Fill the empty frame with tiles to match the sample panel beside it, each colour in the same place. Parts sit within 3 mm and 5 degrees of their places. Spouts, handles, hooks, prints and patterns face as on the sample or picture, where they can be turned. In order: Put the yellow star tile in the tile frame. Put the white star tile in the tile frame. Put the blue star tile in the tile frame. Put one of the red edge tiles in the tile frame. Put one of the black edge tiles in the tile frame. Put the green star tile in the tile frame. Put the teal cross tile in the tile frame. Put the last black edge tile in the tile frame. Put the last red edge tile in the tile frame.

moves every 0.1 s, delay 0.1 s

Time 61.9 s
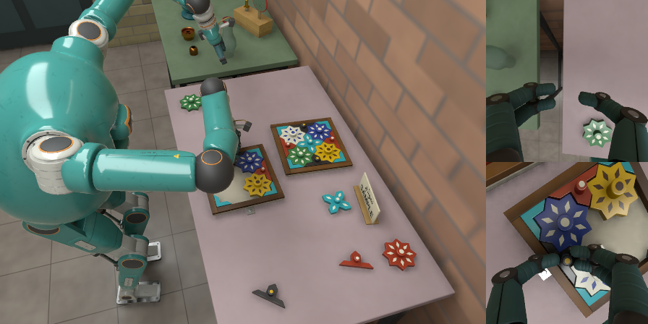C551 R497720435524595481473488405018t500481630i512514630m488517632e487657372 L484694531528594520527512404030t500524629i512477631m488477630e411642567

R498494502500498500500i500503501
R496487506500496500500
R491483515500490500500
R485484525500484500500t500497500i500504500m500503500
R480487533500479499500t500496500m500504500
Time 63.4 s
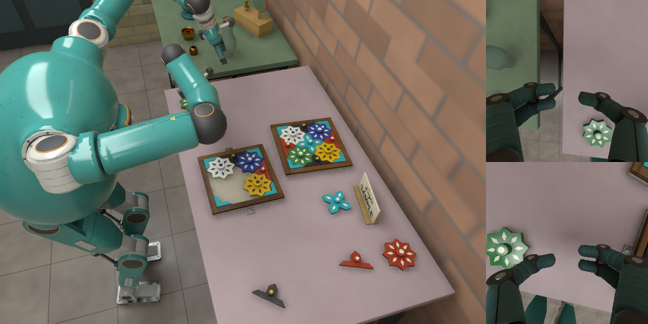C551 R472711477531595510561489421030t500476629i512523631m488523631e481652403 L484694531528594520527512404030t500524629i512477631m488477630e411642567

R478506539501475500500
R479508537501477500500
R482510532502479500500
R488511523501485500500
R493510513501491500500
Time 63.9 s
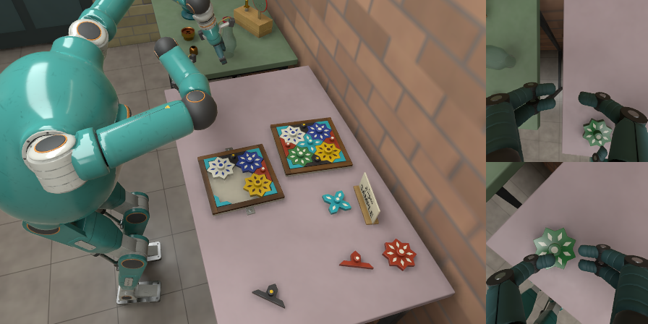C551 R460714498523595523589489455030t500476629i512523631m488523631e475655417 L484694531528594520527512404030t500524629i512477631m488477630e411642567

R497506506
hold
R500500500500500500500
hold
R500501500
R500504500
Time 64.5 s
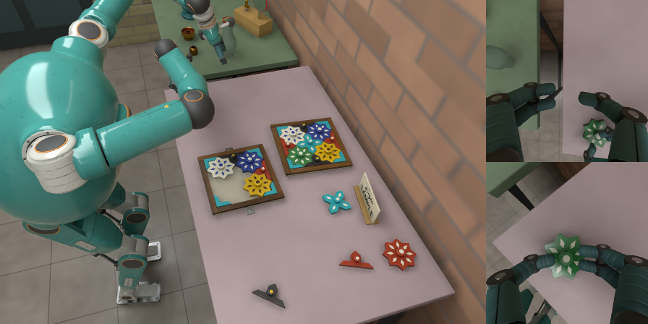C551 R457718503520594526593490466030t500476629i512523631m488523631e474656419 L484694531528594520527512404030t500524629i512477631m488477630e411642567

R499509500499500500500
R500511500
R500510501t500506500i500496500m500496500
R500507500i500495500m500495500
R500505500i500495500m500495500
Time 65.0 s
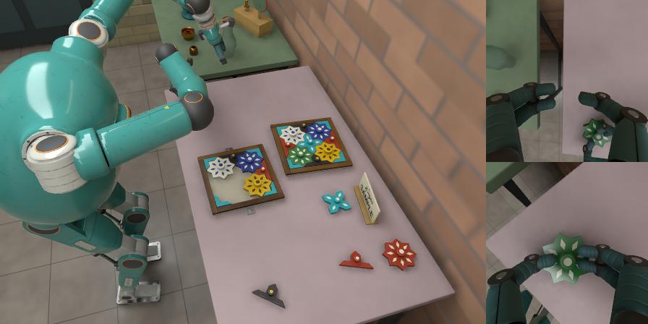C551 R457722503520595526593490466029t500477629i512523631m488523631e473658419 L484694531528594520527512404030t500524629i512477631m488477630e411642567

R500503500t500503500i500495500m500495500
Rt500502500i500495500m500495500
Rt500497500i500495500m500495500
Ri500495500m500501500
Rt500500499i500500499m500499500
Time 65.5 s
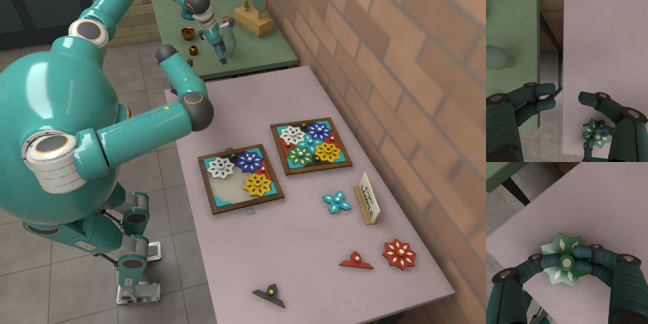C551 R457723503520595525593489466018t500480630i512514631m488515631e473659419 L484694531528594520527512404030t500524629i512477631m488477630e411642567

Rt500506497i500498498m500498499
Rt500510495i500495496m500493497
Rt500512494i500492496m500491496
R500499499i500494497
R501494496t500511495i500495499m500488496
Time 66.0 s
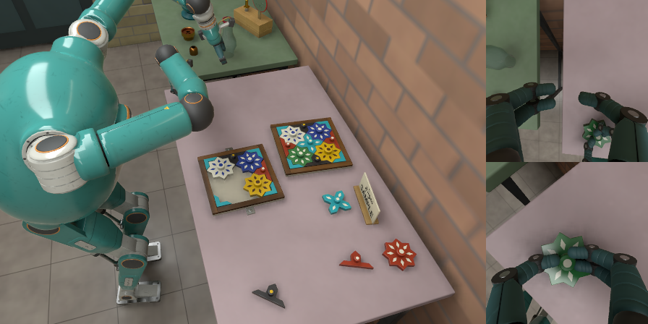C551 R457723503520595525593489466013t500482629i512508627m488517630e473659420 L484694531528594520527512404030t500524629i512477631m488477630e411642567

R504489491500501500500m500487495
R508485479500502500500t500511494m500486494
R512484467500503500500t500512494i500498500m500485493
R516485458500504500500
R518488452500505500500
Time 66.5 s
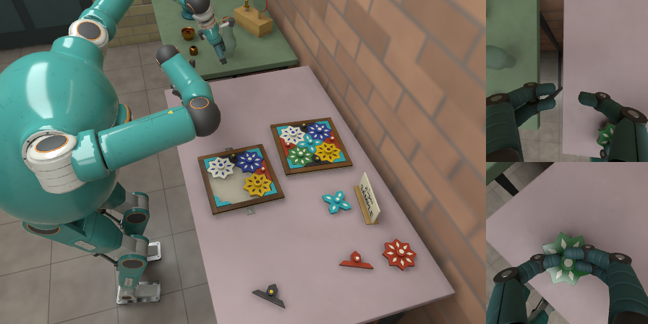C551 R461717493521595525592489463010t500484630i512504626m488517632e478656412 L484694531528594520527512404030t500524629i512477631m488477630e411642567

R519491449499506500500
R519492449499505500500
R519494449499505501500t500510493m500485493
R519495449499506501500t500510494m500486494
R519496449499506500500
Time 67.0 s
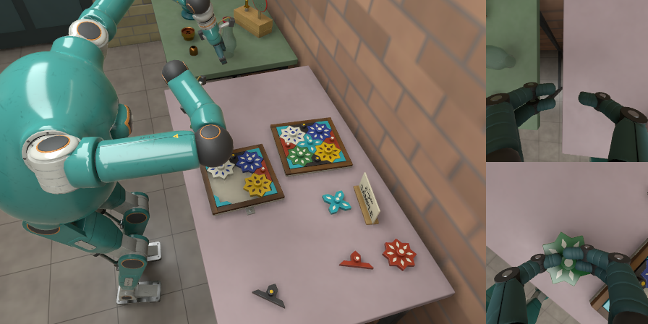C551 R471712465523595522588490454009t500484630i512503626m488517632e486652386 L484694531528594520527512404030t500524629i512477631m488477630e411642567

R518497449499505500500m500485493e498493448
R519498449499505500500t500509494i500501501e495493444
R519498449500505500500m500486494e490494445
R519500449499505500500m500487494
R519499449499505500500t500509495
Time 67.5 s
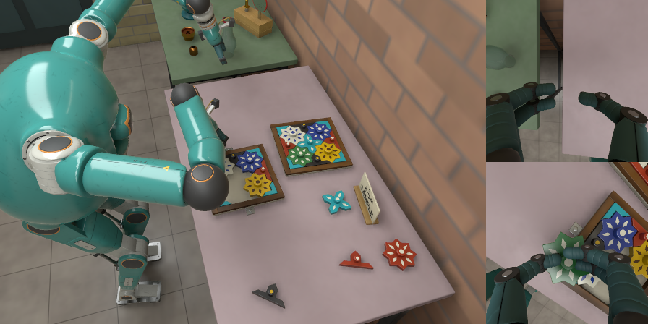C551 R481711441525595520584490446009t500484630i512504627m488517632e485650356 L484694531528594520527512404030t500524629i512477631m488477630e411642567

R519502449499506500500
R519503450500505500500
R517505454500505500500m500486493
R515506460499504500500e477495467
R510508472499503500500e484497480
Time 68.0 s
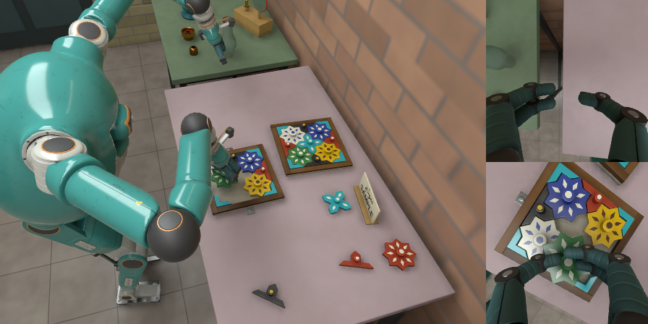C551 R491712414526595517578489439009t500484631i512504627m488517632e473649329 L485694531528594520527512404030t500524629i512477631m488477630e411642567

R506509483e490500488
R503506493500501500500
hold
R500500500
hold
hold
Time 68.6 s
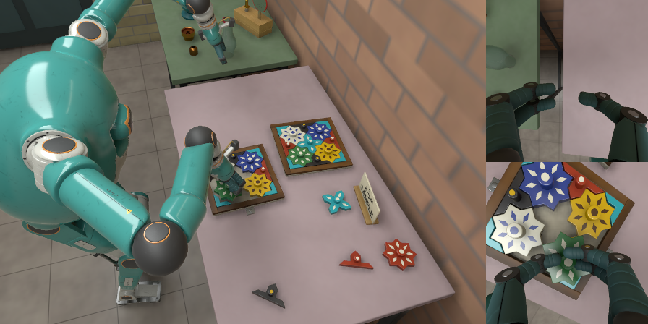C551 R494716405527595516576489436009t500484631i512504627m488517632e468648323 L485694531528594520527512404030t500524629i512477631m488477630e411642567

R499501500501499500500
R498503501502498501500
R499503501502498501500
R500503500
R500504500
R500505500
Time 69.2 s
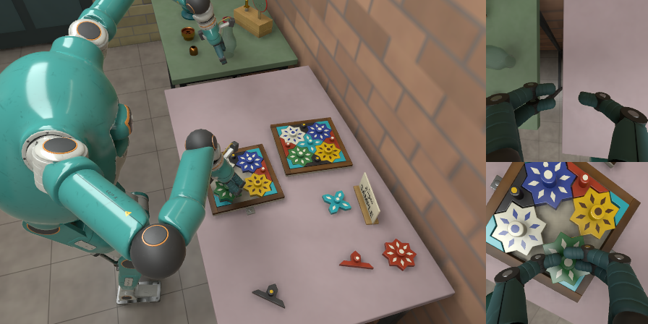C551 R494717406526595519578491438009t500484631i512504627m488517632e467649322 L484694531528594520527512404030t500524629i512477631m488477630e411642567

R500505500
R500505500
R499504499500501500500
R500503499t500506496m500490495
R500501499500502500500t500502499m500496499
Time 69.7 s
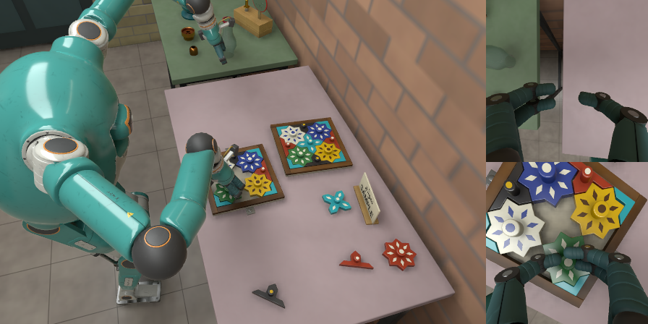C551 R493720406526595519578491437009t500484631i512504627m488517632e467650322 L485694531528594520527512404030t500524629i512477631m488477630e411642567

Rt500499500i500501500m500501500
Rt500498500i500502500m500502500
R500498500t500497499i500504500m500504499
Rt500496499i500505500m500504499
Rt500493499i500515502m500508499
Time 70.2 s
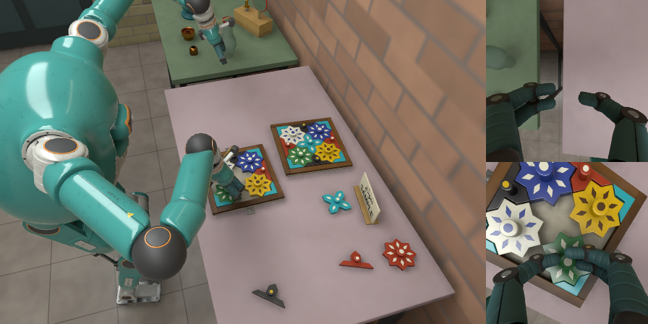C551 R493720405526595518576491436013t500482631i512506627m488519632e467651322 L484694531528594520527512404030t500524629i512477631m488477630e411642567

Ri500515502m500504499
Rt500497499i500512502m500501499
Ri500506502
hold
R502496500
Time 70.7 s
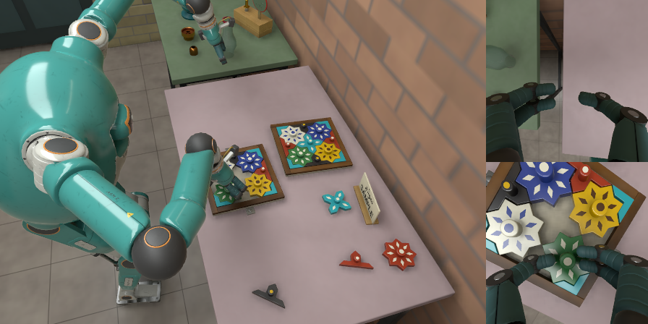C551 R493720405526595518576491436030t500475629i512521630m488524631e467650322 L484694531528594520527512404030t500524629i512477631m488477630e411642567

R505490500i500501500
R515484499500500499500i500501500
R528482497t500503500i500498500m500498500
R540484496500500499500i500499500m500499500
R548488496t500501500
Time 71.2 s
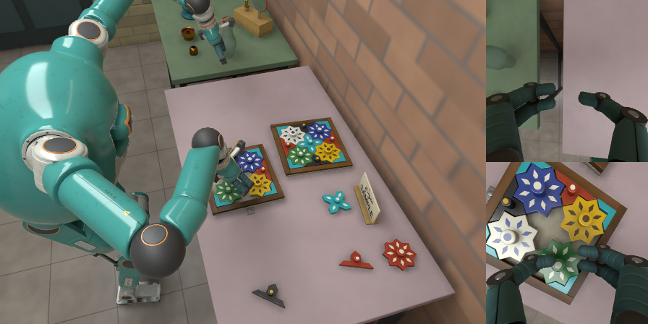C551 R500714405527595518576491436030t500476629i512522630m488523631e467648322 L484694531528594520527512404030t500524629i512477631m488477630e411642567

R552492495500500499500t500501500i500499500m500498500e509500511
R554494494500500498500t500505498i500495498m500495498e510500513
R554497494500499498500t500499500i500499500m500499500e512502516
R554499495500499498500t500503499i500497499m500497499
R554502495t500499501i500500501m500500501
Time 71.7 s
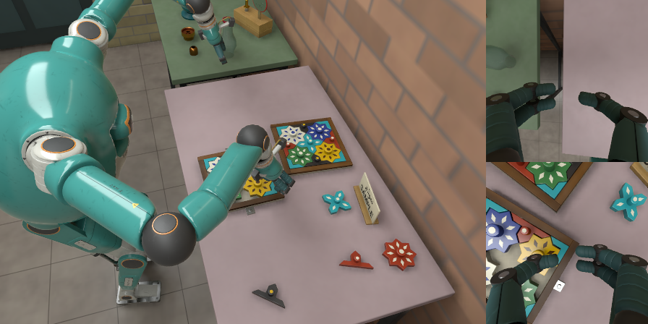C551 R528710402528594518577490437022t500480628i512519630m488520630e472648328 L484694531529594520527512404030t500524629i512477631m488477630e411642567

R554501495500500498500t500503499i500497499m500497499
R553503494500500498500t500499501i500501501m500500501
R553505494500500497500
R550508495
R545509496499500498500
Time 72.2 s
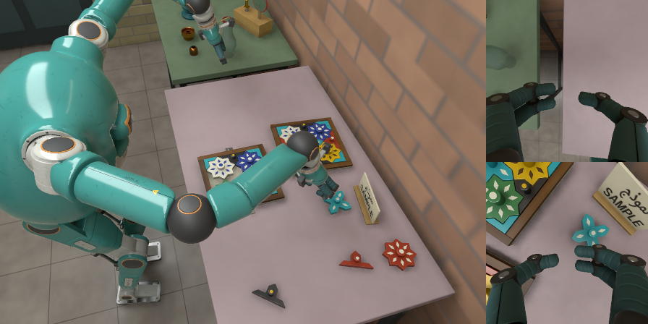C551 R553711400529594519577489437021t500480629i512518630m488518630e480653342 L484694531528594520527512404030t500524629i512477631m488477630e411642567

R533510497
R520510498
R510508498
hold
hold
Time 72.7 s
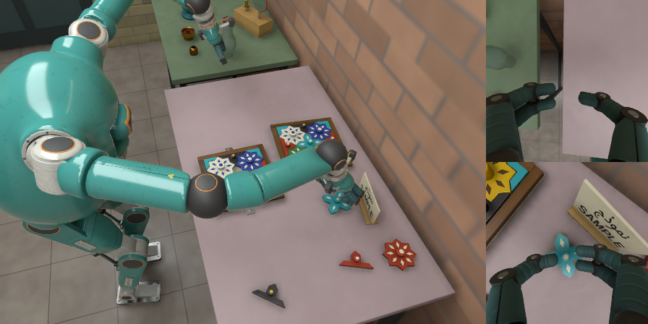C551 R571717399531593518577487438023t500479629i512519631m488519631e485658357 L484694531528594520527512404030t500524629i512477631m488477630e411642567

hold
R500505501500500499500
R500511502
R500513502
R500512501t500505500i500496500m500496500
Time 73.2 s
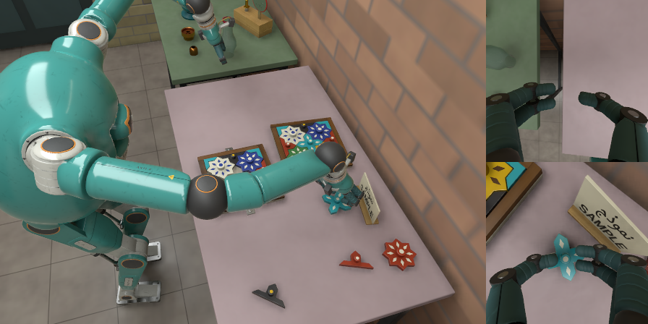C551 R571719399532593518577486438023t500479629i512519631m488519631e485659357 L484694531528594520527512404030t500524629i512477631m488477630e411642567

R500509500i500495500m500495500
R500506500t500505500i500495500m500495500
Rt500503500i500495500m500495500
Rt500503500i500495500m500495500
Rt500500499i500499499m500498499
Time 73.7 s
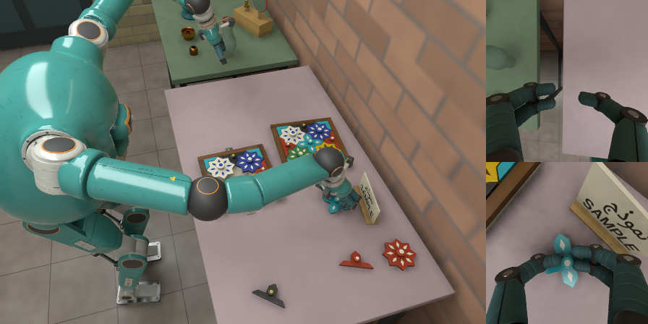C551 R571723399532593518577486438013t500484629i512514631m488514631e485661358 L484694531528594520527512404030t500524629i512477631m488477630e411642567

Rt500504497i500497498m500495497
Rt500508494i500494496m500492495
Rt500509494i500494496
R499499501t500511494i500493497m500490495
R497494501500501500500m500489495
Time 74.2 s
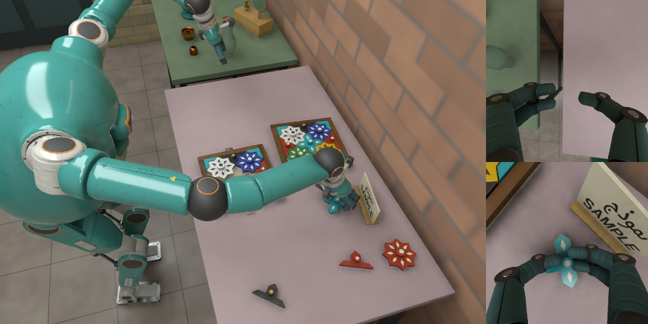C551 R571723399532593518577486438009t500485629i512509628m488513630e485662358 L484694531528594520527512404030t500524629i512477631m488477630e411642567

R494488502499502500500m500488495
R484483505500505500500t500511494i500498500m500487494
R472482508500509500500m500487494
R461483510500512500500t500509495i500500501m500488495
R455485513500514500500t500508495i500501501
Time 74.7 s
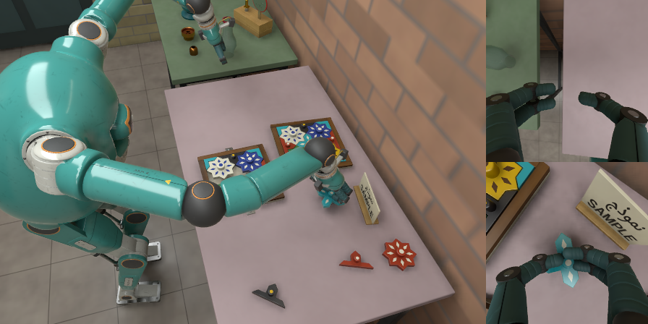C551 R564717401533593515572486432005t500487629i512503626m488514631e483657350 L485694531528594520527512404030t500524629i512477631m488477630e411642567

R452488514500516501500t500507496i500502502m500489496
R451491515500516501500t500506496i500503502m500490496
R450493515500516501500t500505497e496487493
R450495515500516501500i500502501m500492496e498488498
R450497515500516501500t500504497i500502501
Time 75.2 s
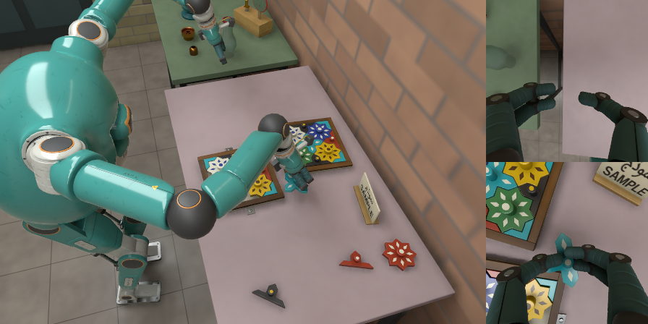C551 R539711408537593505550485415006t500486630i512505628m488514632e479649341 L485694531528594520527512404030t500524629i512477631m488477630e411642567

R451498515500516501500m500493497
R450503515500517501500
R452505515500516501500t500505497m500492497
R458508513500514501500
R465511510500512501500t500506496i500499499m500492496
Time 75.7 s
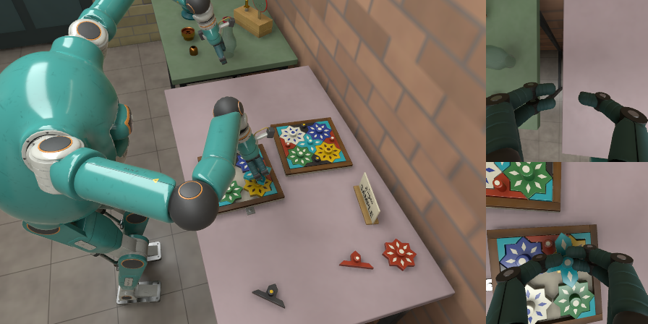C551 R515711414537593495526485405007t500486630i512507629m488514632e481647345 L484694531528594520527512404030t500524629i512477631m488477630e411642567

R477514506500508501500
R489513504500504500500
R496508502
hold
hold
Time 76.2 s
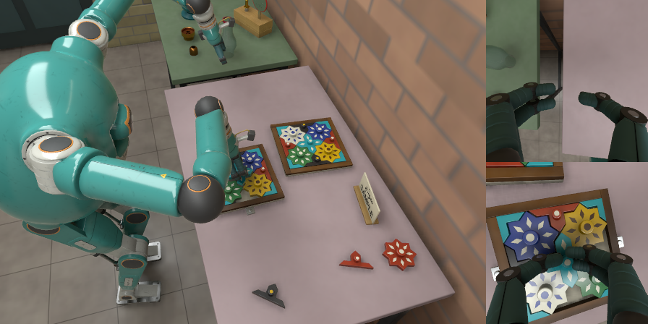C551 R502716418536593489511485402007t500486630i512506628m488514632e483651350 L485694531528594520527512404030t500524629i512477631m488477630e411642567

hold
R500501500502499500500
R500502500503497499500
R500501499503497499500
R500501500e499497498
